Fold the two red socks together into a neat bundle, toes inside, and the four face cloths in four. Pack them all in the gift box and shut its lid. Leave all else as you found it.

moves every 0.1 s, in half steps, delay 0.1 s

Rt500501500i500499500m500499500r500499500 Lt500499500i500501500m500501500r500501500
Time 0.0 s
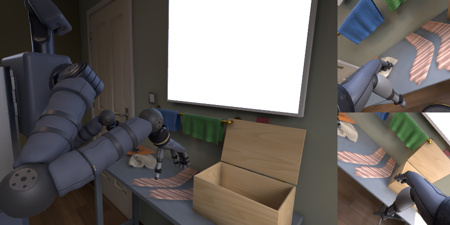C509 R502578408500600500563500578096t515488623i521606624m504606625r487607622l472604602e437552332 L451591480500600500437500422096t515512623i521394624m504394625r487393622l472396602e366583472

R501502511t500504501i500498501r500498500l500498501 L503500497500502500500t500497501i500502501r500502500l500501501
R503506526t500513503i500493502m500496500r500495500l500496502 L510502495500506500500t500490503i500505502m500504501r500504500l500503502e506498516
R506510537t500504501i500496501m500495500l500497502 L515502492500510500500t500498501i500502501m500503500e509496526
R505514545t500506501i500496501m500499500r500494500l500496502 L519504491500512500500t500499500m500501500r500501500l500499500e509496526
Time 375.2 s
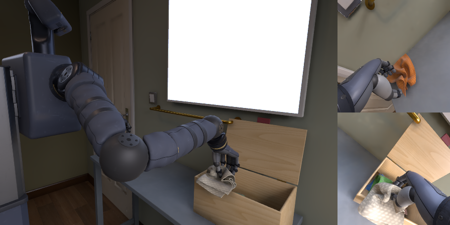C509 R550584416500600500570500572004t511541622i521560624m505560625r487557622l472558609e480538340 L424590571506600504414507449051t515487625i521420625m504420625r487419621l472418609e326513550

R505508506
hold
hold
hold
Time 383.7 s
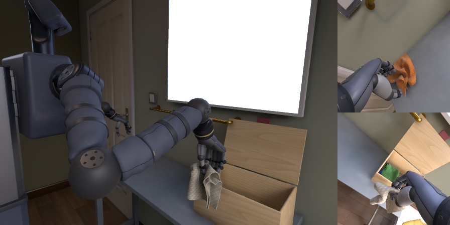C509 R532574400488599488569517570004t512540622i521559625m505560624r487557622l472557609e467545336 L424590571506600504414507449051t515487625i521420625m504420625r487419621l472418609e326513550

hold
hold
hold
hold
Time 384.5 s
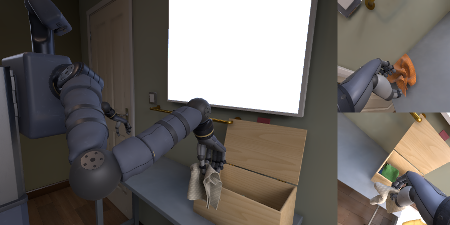C509 R532573400488599488569517570004t512540622i521559625m505560624r487557622l472557609e467545336 L424590571506600504414507449051t515487625i521420625m504420625r487419621l472418609e326513550

R502500501498500501500e503524520
R505500504497500503500
R508500507495500503500
R510500507494500505500
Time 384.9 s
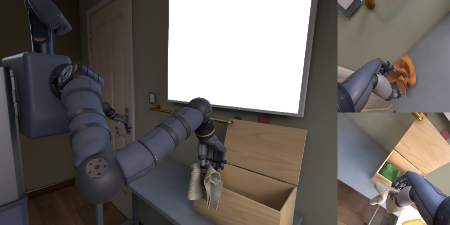C509 R532574401487598487569519570004t512540622i521559624m505560624r487557622l472557609e467550340 L424590571506600504414507449051t515487625i521420625m504420625r487419621l472418609e326512550

R510500507494500507500
R511502512494500507500
R514504515494500505500
R515504513494498505500
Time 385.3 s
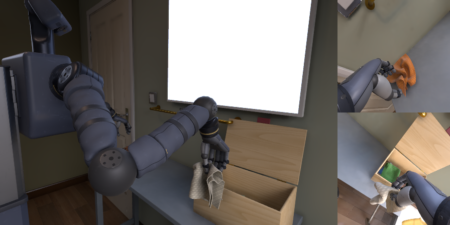C509 R535574403482597482568525569004t512540622i521559624m505560624r487557622l472557609e473546341 L424590571506600504414507449051t515487625i521420625m504420625r487419621l472418609e326512550

R517502513494498507500
R518504518493500508500
R520506518491502508500
R522508519492500506500
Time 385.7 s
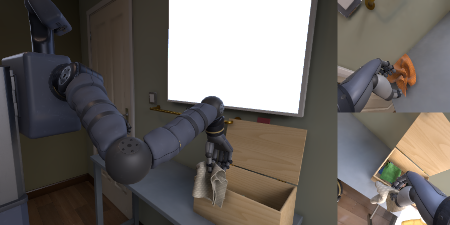C509 R538575406477594477566533568004t512540623i521558624m505560624r487557622l472557609e481541343 L424590571506600504414507449051t515487625i521420625m504420625r487419621l472418609e326512550

R521508521492500506500
R522510523491500508500
R523512521494500507500
R522514519497500503500
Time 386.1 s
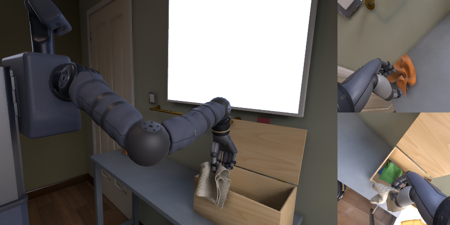C509 R543577410472591470563541565004t512540623i521558624m505560624r487557622l472557609e490534347 L424590571506600504414507449051t515487625i521420625m504420625r487419621l472418609e326512550

R520518518
R520520516500500500500
R518522516499500502500
R516524517
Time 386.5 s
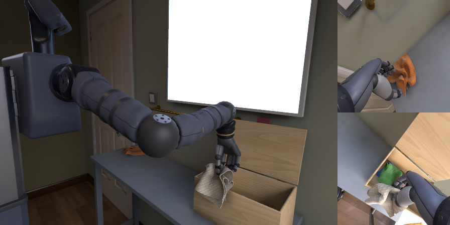C509 R548581414470590469563543565004t512539623i521558624m505560624r487557622l472557609e496531352 L424590571506600504414507449051t515487625i521420625m504420625r487419621l472418609e326512550

R514528517
R514528515498500499500
R513526512
R512526510
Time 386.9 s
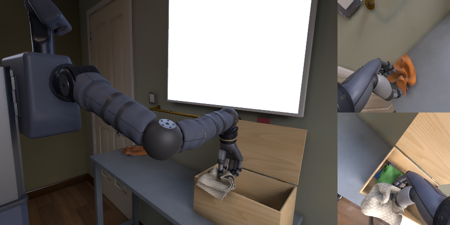C509 R551587417469590468562544564004t512539623i521558624m505560624r487557622l472557609e498534357 L424590571506600504414507449051t515487625i521420625m504420625r487419621l472418609e326512550

R510528509
R508528509
R508528507
R507526506
